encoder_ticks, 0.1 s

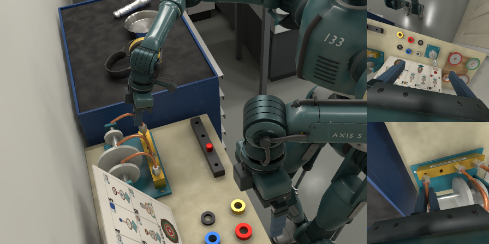R joints 92 34 -99 86 -100 73 -123, 572 -172 124, 26 -1 -97, 5 100 0, 7. L joints -29 130 38 93 124 -90 26, 442 344 339, 0 0 -100, 0 100 0, 110. Torso joints 443. Base. Camera 653 725 997, -16 -68 -71, -94 33 -10
3097,2440,918,3028,905,2884,648,7,1721,3526,2480,3104,3462,1019,2339,110,443,0,0,2048

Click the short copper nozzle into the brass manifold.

3088,2439,914,3025,898,2876,651,0,1721,3526,2480,3104,3462,1019,2339,110,443,0,0,2048
